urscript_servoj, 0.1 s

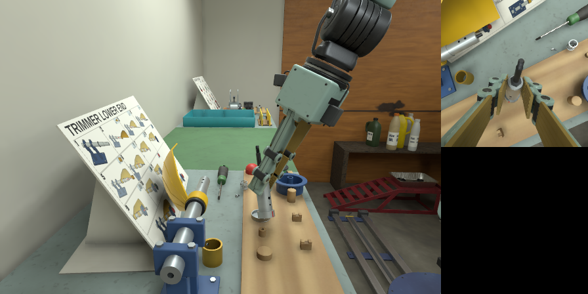R joints -30 40 112 -64 17 126, 791 343 106, 43 -5 -90, -53 -82 -20, 29. Torso joints 147. Base. Camera 833 904 347, 9 -96 -28, -100 -9 -1
servoj([-0.5291, 0.6976, 1.9509, -1.1204, 0.2918, 2.1975])
rq_move(213)
set_torso([0.147])
set_base([0.000, 0.000, 0.0000])

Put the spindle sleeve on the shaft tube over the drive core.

servoj([-0.4833, 0.6892, 1.9446, -0.9392, 0.2213, 2.0524])
rq_move(229)
set_base([0.000, 0.000, -0.0002])
